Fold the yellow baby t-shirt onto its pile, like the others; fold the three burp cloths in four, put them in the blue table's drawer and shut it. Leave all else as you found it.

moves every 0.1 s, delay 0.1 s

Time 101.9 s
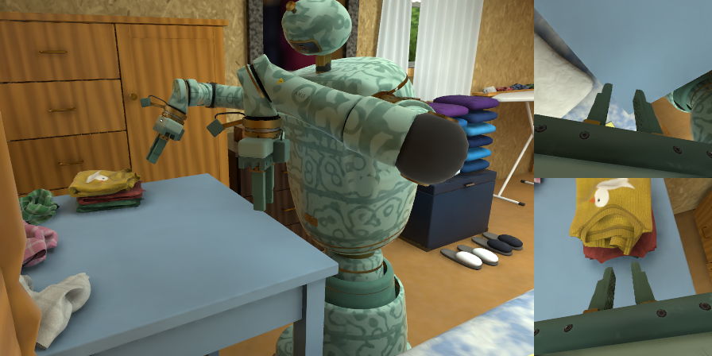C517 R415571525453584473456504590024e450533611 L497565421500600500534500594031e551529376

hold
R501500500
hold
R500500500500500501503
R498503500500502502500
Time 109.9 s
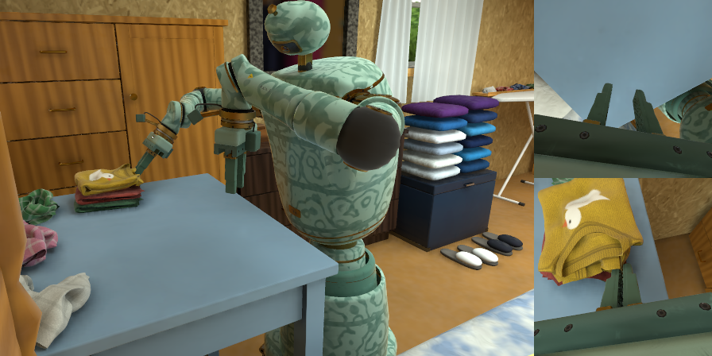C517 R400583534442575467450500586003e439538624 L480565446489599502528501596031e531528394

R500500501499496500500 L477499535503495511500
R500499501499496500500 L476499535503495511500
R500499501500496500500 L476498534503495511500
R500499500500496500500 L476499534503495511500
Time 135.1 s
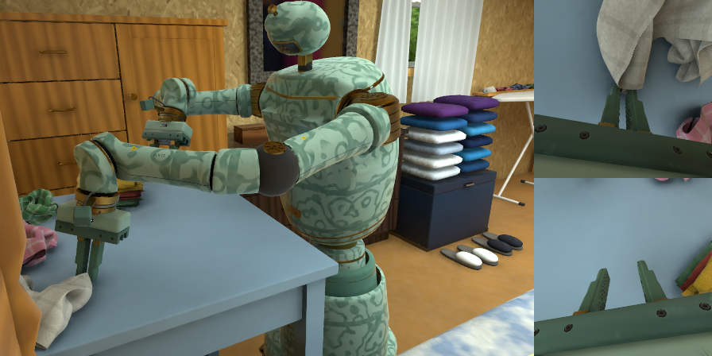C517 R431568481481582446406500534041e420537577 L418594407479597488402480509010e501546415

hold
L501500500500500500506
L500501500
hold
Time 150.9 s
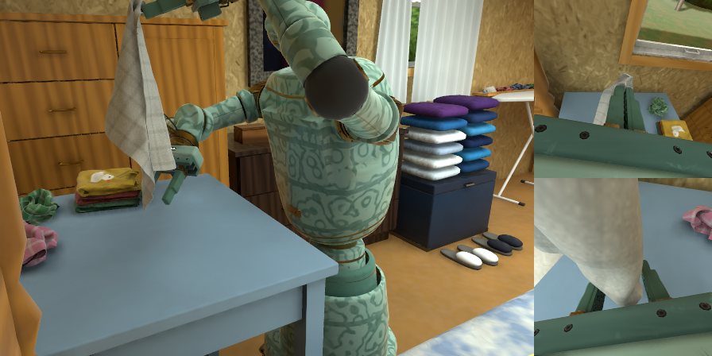C517 R440569438472559424406500534046e428554544 L447482432409534476474500597002e524511400

hold
hold
hold
hold
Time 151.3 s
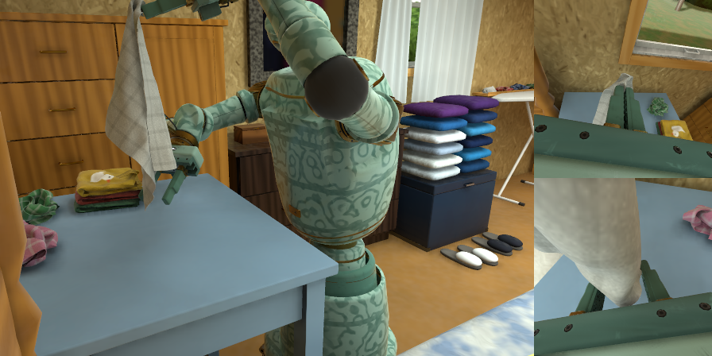C517 R440569438472559424406500534046e428554544 L447482432409534476474500597002e524511400

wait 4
R501500499500503500500
R501501497500506500500
R501501494500509500500
R500501493500511500500
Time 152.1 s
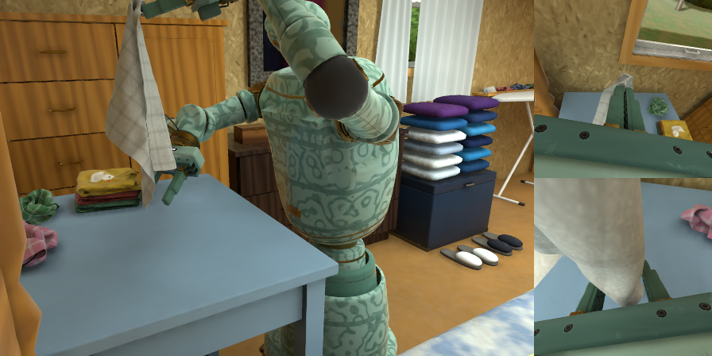C517 R440570438468559426408500539046e430555541 L447482432409534476474500597002e524511400

R500502492500513500500
R499502492500513500500
R498501492499513500500
R497501492500513500500
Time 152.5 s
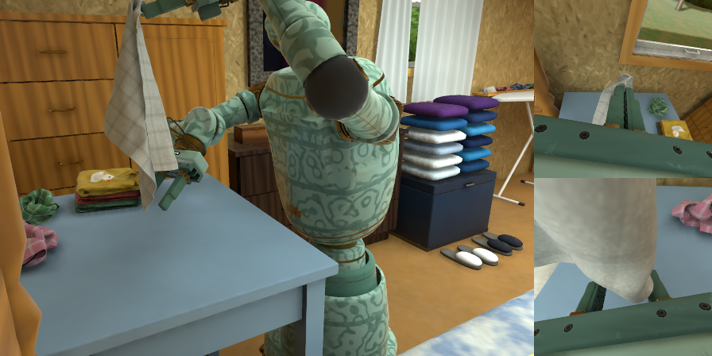C517 R440570434457559432415500553046e433555535 L447482432409534476474500597002e524511400

R495501492500512500500
R493501492500510500500
R493501493500508501500
R495500495500506501500
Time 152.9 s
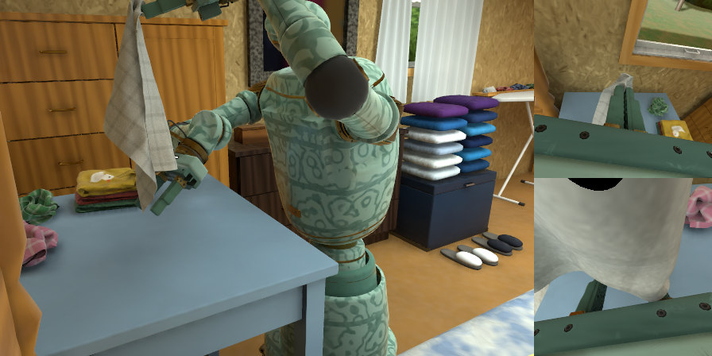C517 R438571431446559440425500567046e438555528 L447482432409534476474500597002e524511400

R497499498
hold
hold
hold
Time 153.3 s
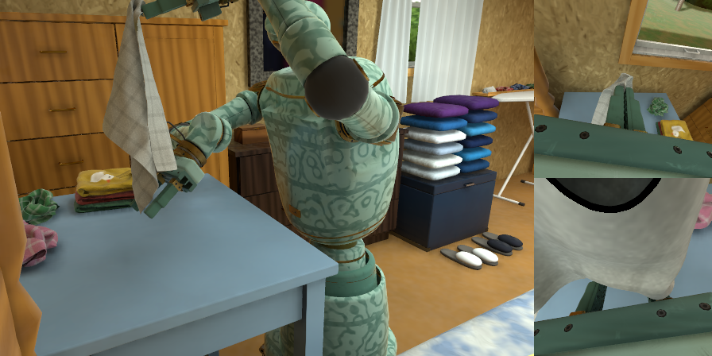C517 R436571430443559443429500571046e440555525 L447482432409534476474500597002e524511400

hold
hold
hold
hold
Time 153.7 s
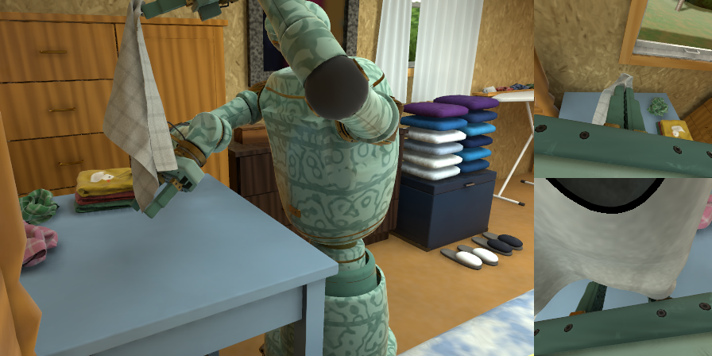C517 R436571430443559443429500570046e440555525 L447482432409534476474500597002e524511400

hold
R501499500500500500488
hold
hold
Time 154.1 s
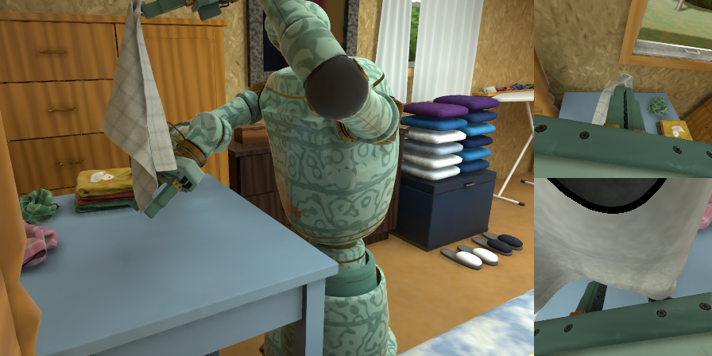C517 R436571429443559443429500570033e440555525 L447482432409534476474500597002e524511400

hold
R500500500500500500489
hold
hold
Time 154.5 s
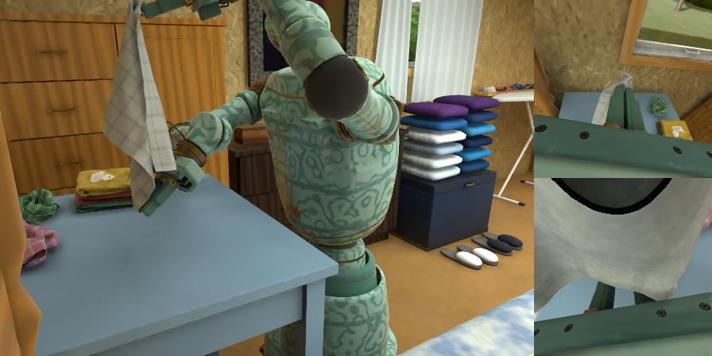C517 R436571429443559443429500570023e440555525 L447482432409534476474500597002e524511400

R501499501
R501499501500500500489
hold
hold
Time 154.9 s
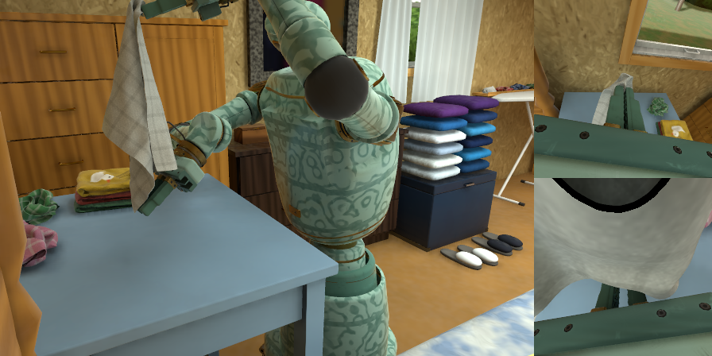C517 R436571429443559443429500570012e440555525 L447482432409534476474500597002e524511400

hold
R501499500500500500494
R501499500500500500489
hold
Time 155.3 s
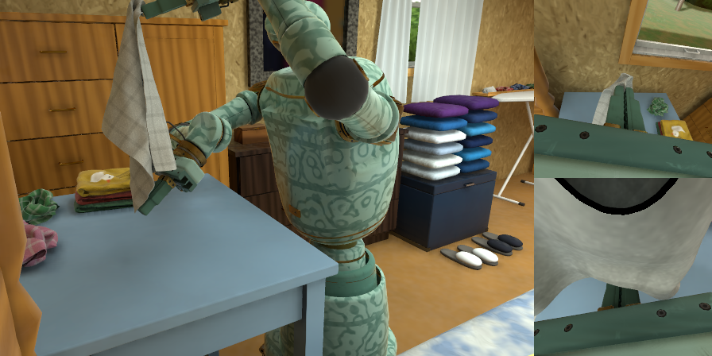C517 R436571429443559443429500570000e440555525 L447482432409534476474500597002e524511400

hold
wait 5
R501500502500501500510 L500499500500497500500
R502499503499502500522 L500499500500494500500
R503499504499503500500 L501499501500491500500
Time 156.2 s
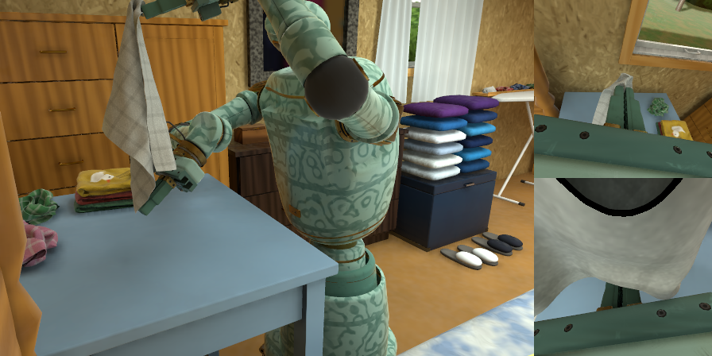C517 R436572430442559443430500571022e440556525 L447482432410534473472500596002e524510401

R504499505500504500514 L501499501500488500500
R506499506500504500500e502500496 L501499500500486500500
R506498506500504500515 L501499500500486500500
R505498505500504500500 L501499501500486500500
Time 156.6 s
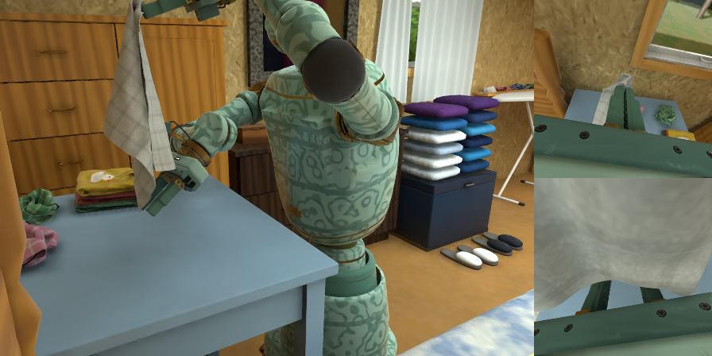C517 R438571431440559446433500574036e441556524 L447481432415534460458500591002e523504403

R505499504500505500511 L501499501500487499500
R505499504500505500500 L501500501500487499500
R505499504500505500504 L501500501500486500500
R504498504500506500500 L500499501499486500500
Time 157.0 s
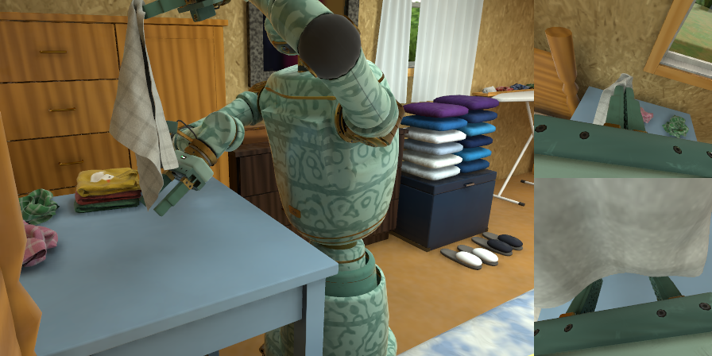C517 R440571433436559450439500579066e443558522 L447482432426535443439500579002e522493410

R505498504500506500505 L500498501499486500500
R505498503500507500500 L500499501500486500500
R505498503500507500503 L500499502500487501500
R505498503500506500500 L500499502500488501500
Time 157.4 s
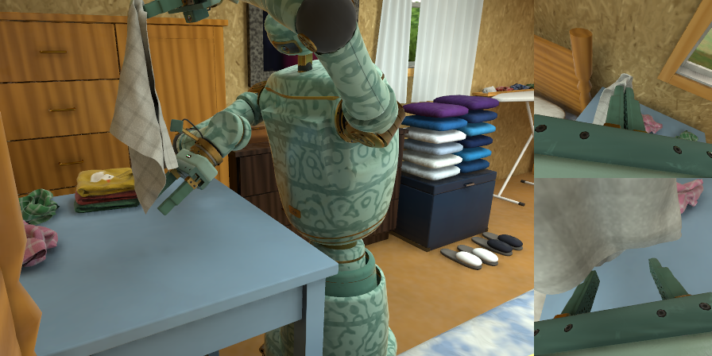C517 R442570435432559456446501584074e447559519 L446482433438535429425500566002e522484418

R505498502500505500500 L500499501500489500500
R504498501500504500500 L500499501500491500500
R503499501500503500500 L500499501500494500500
R502499501500502501500 L500499501500497500500
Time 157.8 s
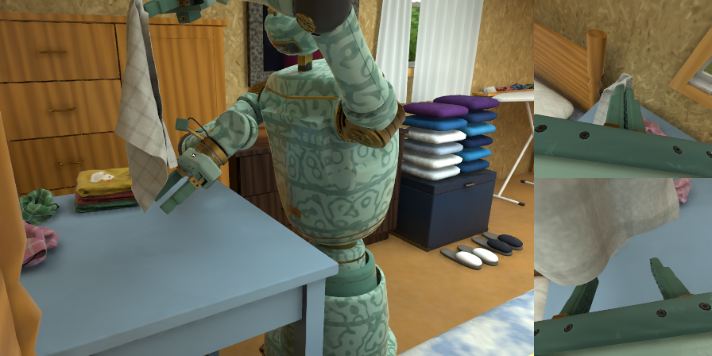C517 R443570435429559461452501588074e450561517 L446482433449534421416500554002e521478425

R501499501500501501503
hold
R500500500
hold
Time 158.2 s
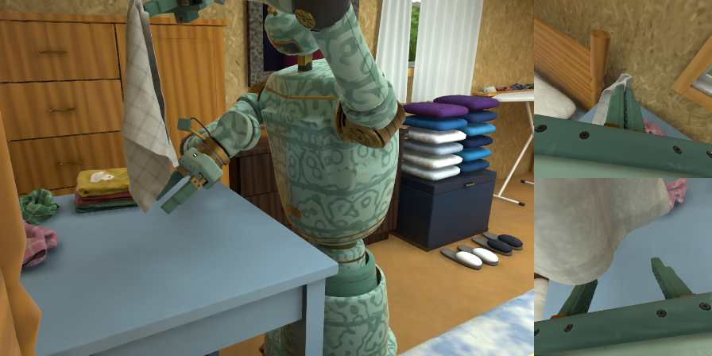C517 R444570436428558462453500588077e451561516 L446482433450535420415500553002e521478426

hold
hold
hold
hold
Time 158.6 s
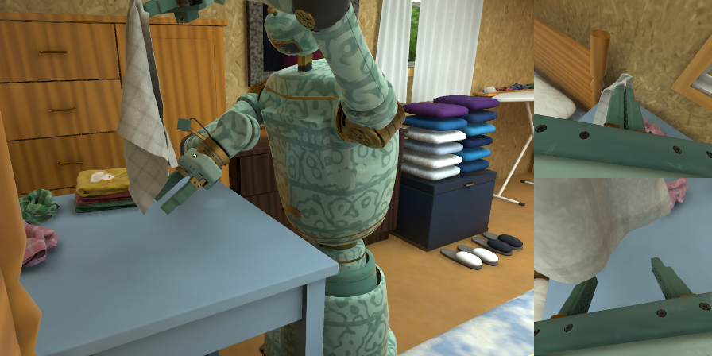C517 R443570435428558462453500588077e450561516 L446482433450535420415500553002e521478426

hold
hold
hold
hold
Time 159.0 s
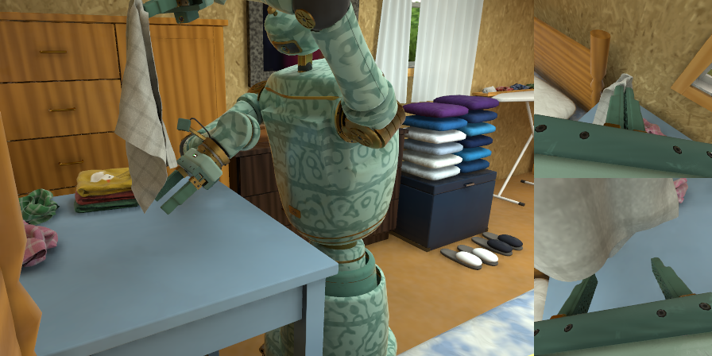C517 R443570435428558462453500588077e450561516 L446482433450535420415500553002e521478426

hold
hold
hold
hold
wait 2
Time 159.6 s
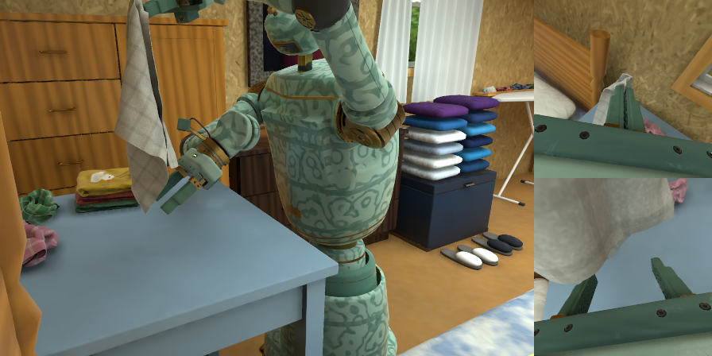C517 R443570435428558462453500588077e450561516 L446482433450535420415500553002e521478426

hold
hold
hold
hold
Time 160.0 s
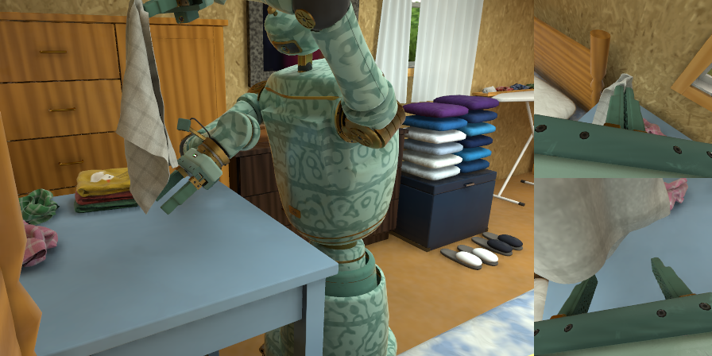C517 R443570435428558462453500588077e450561516 L446482433450535420415500553002e521478426

hold
hold
hold
hold
hold
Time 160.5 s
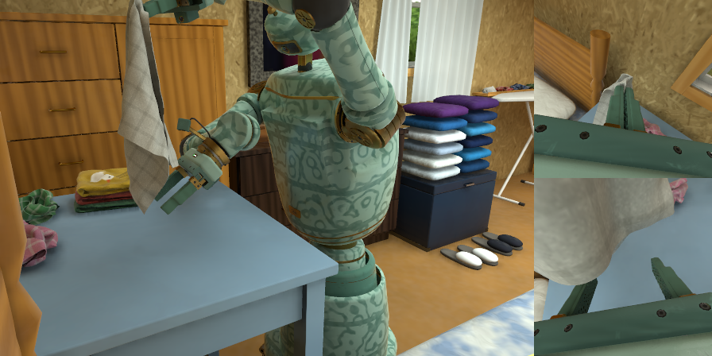C517 R443570435428558462453500588077e450561516 L446482433450535420415500553002e521478426

hold
R501495500499500501500 L501494501
R501491499498499503500e497494500 L501489501
R502486499497498506500e496492500 L501483501
R502483499496498508500e496492500 L501479501
R501482498495498509500 L501478501
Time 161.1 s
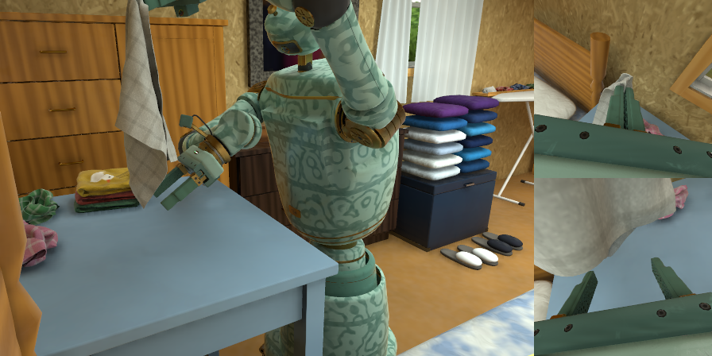C517 R444566435426553459452500587077e449558516 L446477433450535420415500553002e521477428

R501484498495498509500 L501480501
R501485498495498508500 L500483500
R501486498495498508500 L500486500499499501500
R501488498495498509500 L501489501
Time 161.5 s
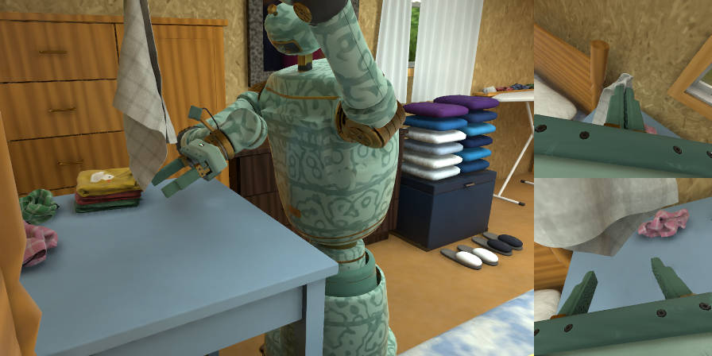C517 R444559434421541453449501586077e448556517 L446469433451535420415500553002e521475430

R500491498496498508497 L501493501
R499493498497498506500 L501496500
R497495497498499503500
R493496495499499502500
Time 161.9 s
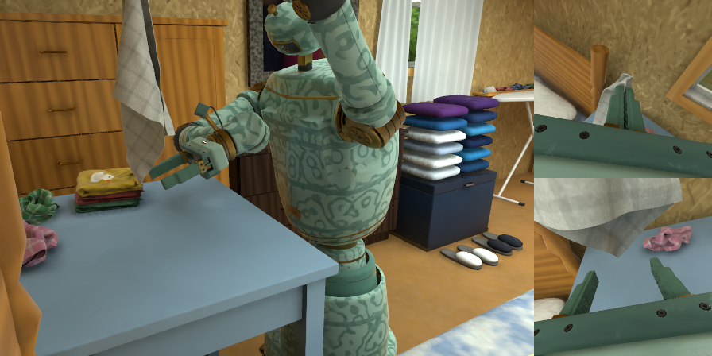C517 R444556433419530449447500585074e446554517 L446467433451534420415500552002e521475431

R489496493e494487501
R487497492e494486501
R487498492499499500500e495488501
R489499493
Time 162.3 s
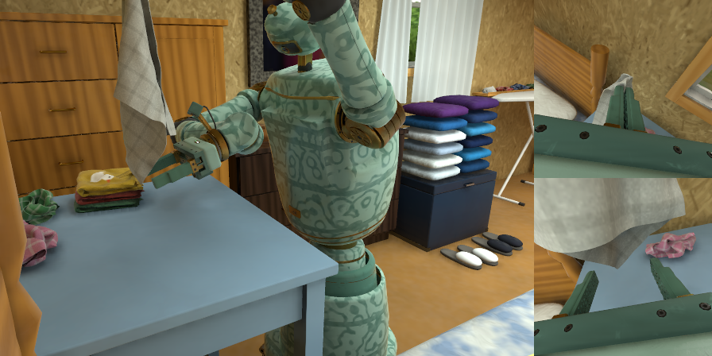C517 R439555430419529449446500584074e444549518 L446467433451534420415500552002e521475431

R492499495
R496500498
hold
hold
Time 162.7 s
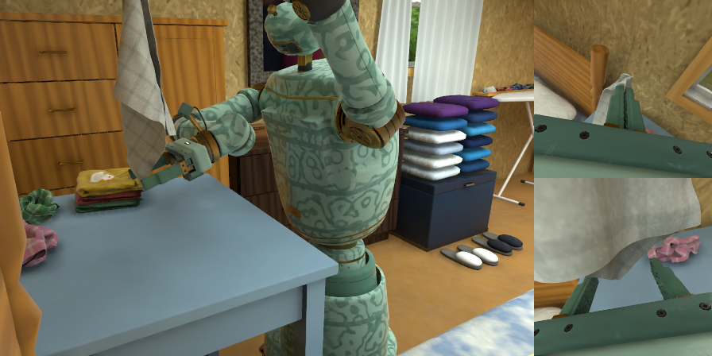C517 R436555428420528448446500584074e443547518 L446467433451534420415500552002e521475431

hold
hold
R498499499500500500488
R496499498500500500474
hold
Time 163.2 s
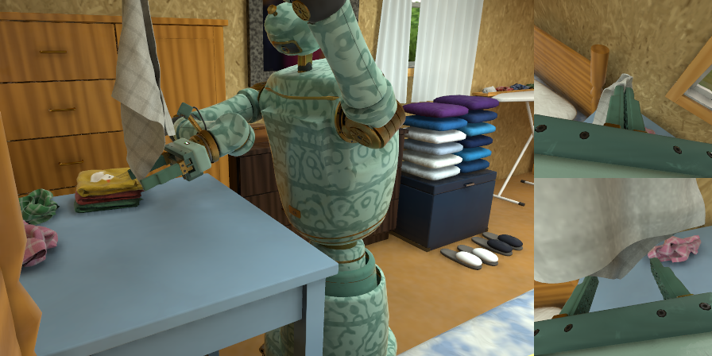C517 R435555428420528448446500584057e443547518 L446467433451534420415500552002e521475431

R500499499
L501499501
hold
R500499501500500500486
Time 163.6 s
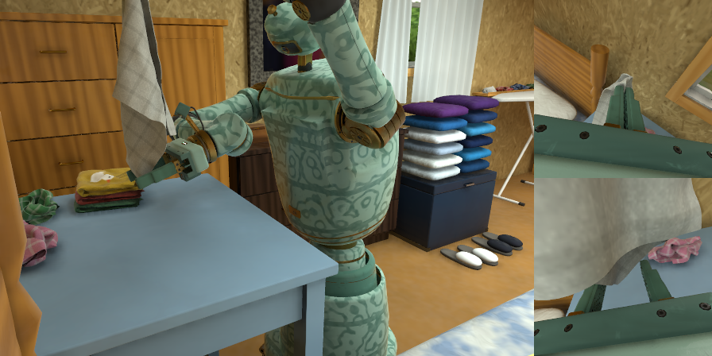C517 R435555427420528448446500584048e443547518 L446467433451534420415500552002e521475431

hold
hold
R501499500500500500486
hold
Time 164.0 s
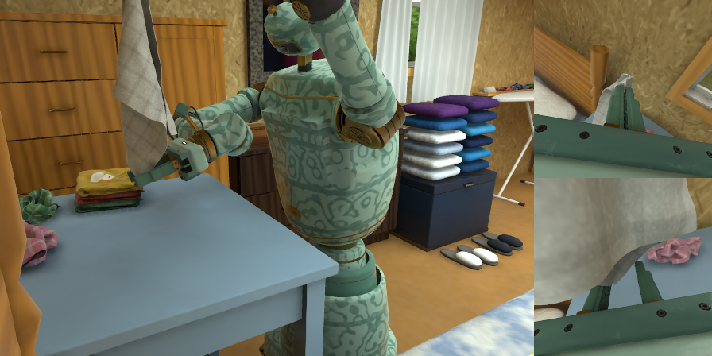C517 R435555427420528448446500584021e443547518 L446467433451534420415500552002e521475431

hold
hold
R501500501500500501490
hold
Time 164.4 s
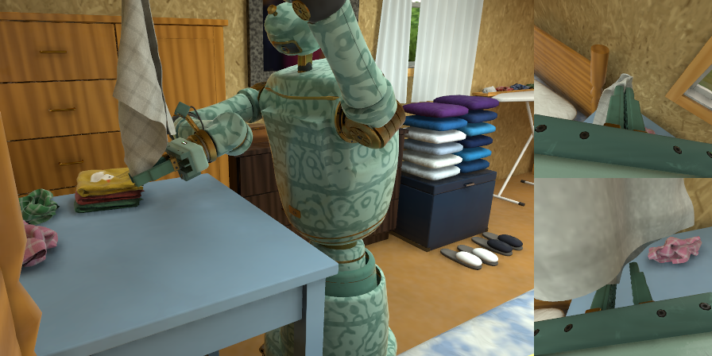C517 R435555427420528448446500584010e443547518 L446467433451534420415500552002e521475431

R500499500500500500497
R500499500
R501499500500500500505
hold
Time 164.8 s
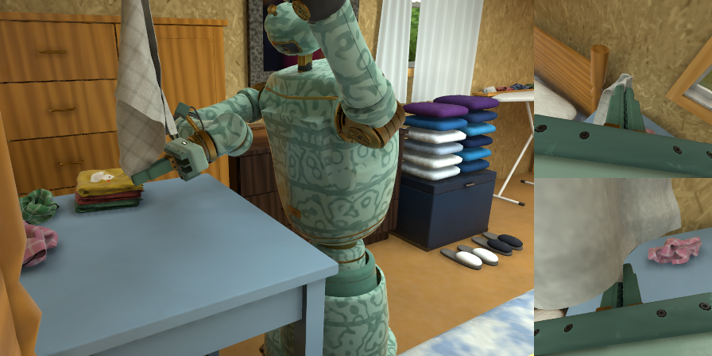C517 R435555427419528448446500584004e443547518 L446467433451534420415500552002e521475431

hold
hold
R500499501500500500495
hold
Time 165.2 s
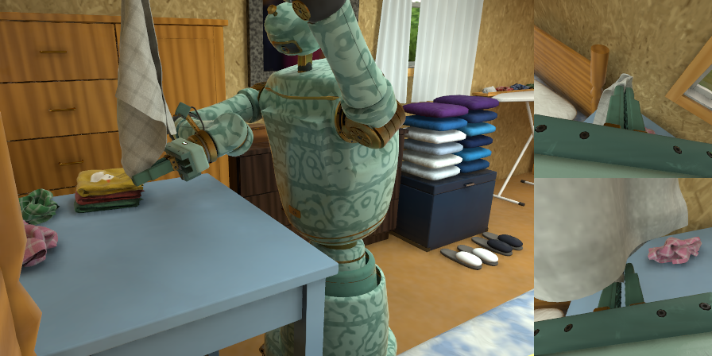C517 R435555427419528448446500584007e443547518 L446467433451534420415500552002e521475431

hold
hold
hold
hold
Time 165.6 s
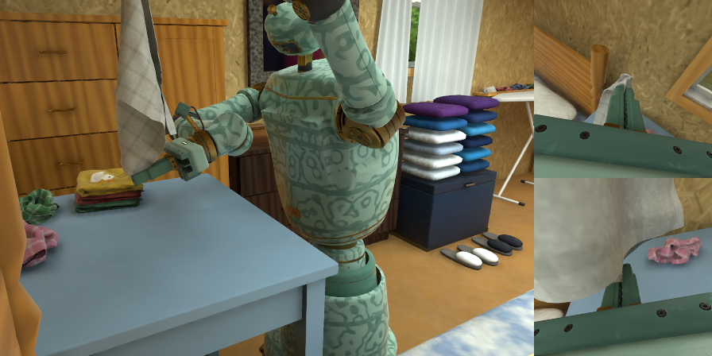C517 R435554427419528448446500584002e443547518 L446467433451534420415500552002e521475431

hold
hold
hold
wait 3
R498500504501497499500 L501502497501503499500
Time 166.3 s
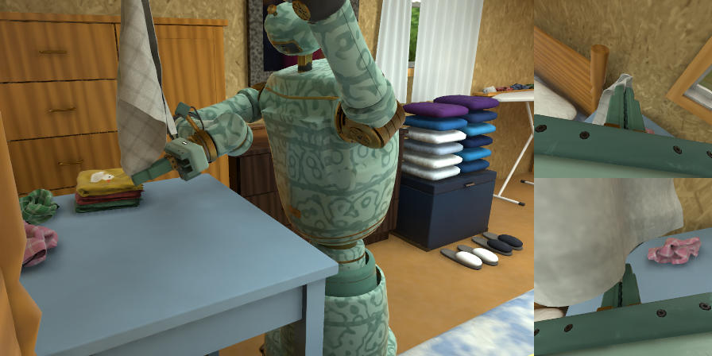C517 R435555427419528448446500584002e443547518 L446467433451534420415500552002e521475431

R495500510502494498500 L503506493501507498500
R491500516503491497500 L505511488501512498500
R489500520504489495500e474491533 L506514485502515498500
R488500521505488495500e473488537 L507515484503516498500e506532462
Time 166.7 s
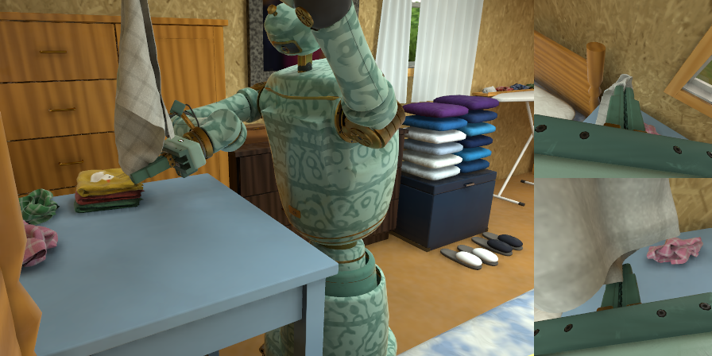C517 R432555432426532441438499578002e435545527 L447470430442536427422501563002e523482419

R488500521505487495500e476489538 L506515485502516497500
R489500521505487495500e478491539 L505516486502516497500
R490498521505487495500 L505515487502516498500
R491498521505488496500 L506516488502516497500
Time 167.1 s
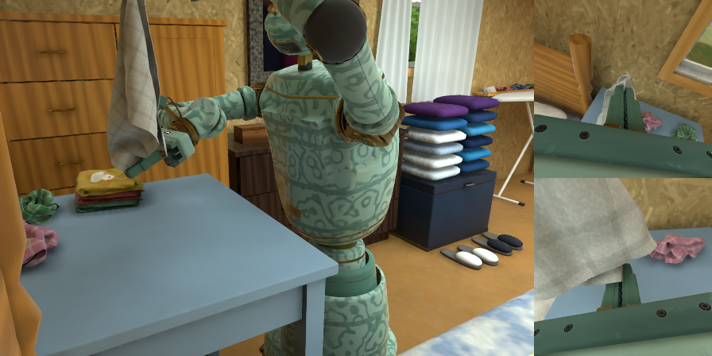C517 R428555439438540433426499567002e428542539 L449476424430540441436501577002e525492409

R491498520506488497500 L506516488501516496500
R491497520507489498500 L505517487500515495500
R491496520507490500500 L505517487498515494500
R491495520507490502500 L506517487497515493500
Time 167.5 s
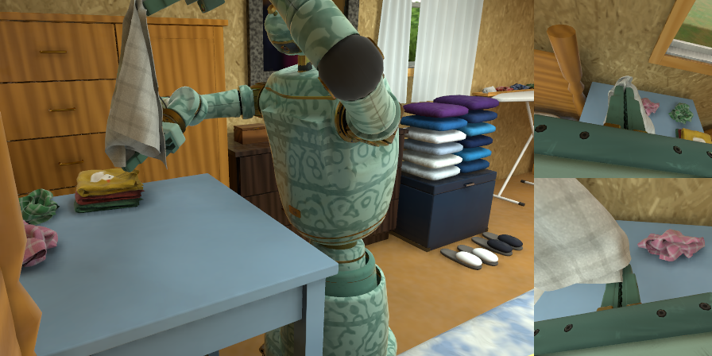C517 R423554449453550427415497552002e422538556 L452483418420545461458503591002e531508398

R491495520508490502500 L506518487497515492500
R491494520508491502500 L505518487498514492500
R492494520508491502500e497486525 L505518487498514492500
R492494520508491502500 L505519488497515493500
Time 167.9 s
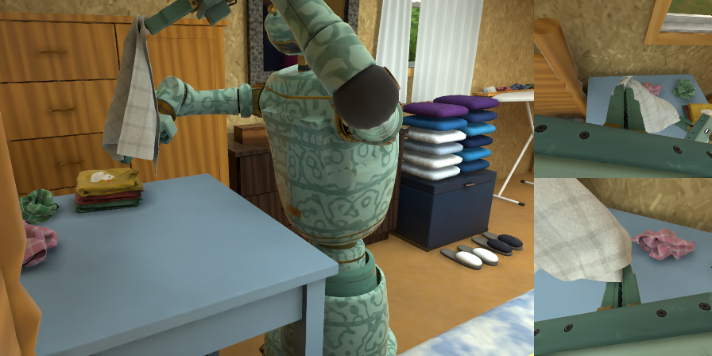C517 R420552456461555427409490541002e420535564 L454490413418552474476510597002e535515395

R493493519508490501500 L505519488497515493500
R494492518508490501500 L504519490498515492500
R494492518508491502500 L504519492498514492500e503515497
R494492516508491502500 L503520494497514492500
